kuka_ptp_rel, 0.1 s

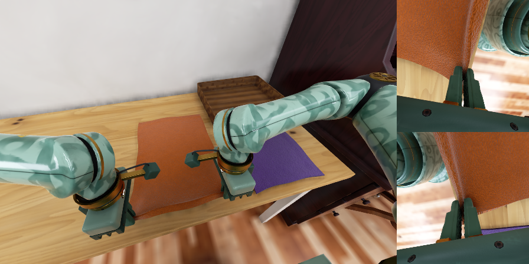R joints 104 40 -92 138 127 -105 42, 331 -128 861, -11 1 -99, 99 -1 -11, 6. L joints 116 35 -104 138 124 -91 36, 330 115 860, -11 -1 -99, -99 2 11, 5. Torso joints 205. Base. Head -14 46. Camera 206 -20 1238, 68 -17 -72, -25 -97 0

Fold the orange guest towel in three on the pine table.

R: PTP_REL {A1 1.47, A2 -0.21, A3 0.79, A4 -0.45, A5 3.23, A6 -0.36, A7 -0.01}
R: GRIP(6.8)
L: PTP_REL {A1 1.36, A2 0.19, A3 0.76, A4 -0.83, A5 3.77, A6 -0.68, A7 -1.23}
L: GRIP(4.2)
